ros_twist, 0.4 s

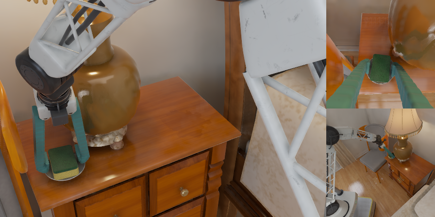R 619 807 57, 31 24 -92, 61 -79 0, 75. Camera -64 341 799, 78 22 -59, 27 -96 1

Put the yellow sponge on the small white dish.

twist: {linear: {x: -0.006, y: -0.007, z: 0.021}, angular: {x: 0.00, y: 0.00, z: 0.00}}
gripper: {position: 0.080}
